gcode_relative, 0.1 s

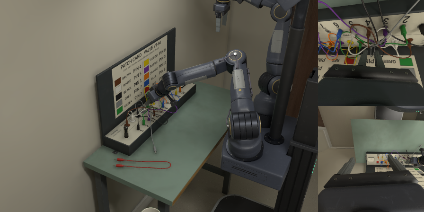R 392 -309 463, -1 0 -100, -10 100 0, 100. L 599 70 137, 61 -13 -78, 20 98 0, 21. Base. Camera -248 1397 1110, 43 -73 -53, -86 -51 0

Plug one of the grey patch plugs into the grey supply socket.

T2 G91 G1 X-6.3 Y2.4 Z18.2 A0.7 B4.8 C-2.6 S21.2
